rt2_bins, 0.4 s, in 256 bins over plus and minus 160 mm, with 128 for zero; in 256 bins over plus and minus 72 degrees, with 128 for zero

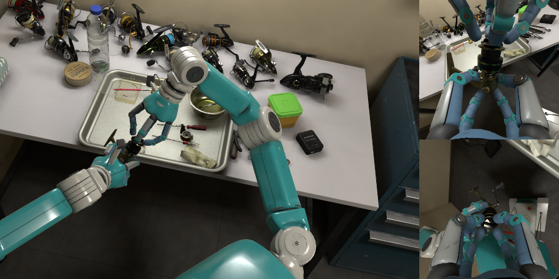R 496 -78 238, 1 56 -83, -84 -45 -31, 25, tips 0 -20 123, 19 0 122, 0 19 122, -19 0 122. L 492 -30 172, 43 -72 -54, -57 -69 46, 28, tips 0 23 123, 25 0 122, 0 -19 121, -17 0 121. Camera -105 295 1097, 45 -46 -77, -58 -80 13

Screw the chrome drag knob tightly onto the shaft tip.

0 128 129 127 122 157 81 211 128 131 128 125 128 128 128 126 128 131 128 128 128 128 128 128 128 128 229 128 128 128 128 128 128 128 128 128 128 128 128
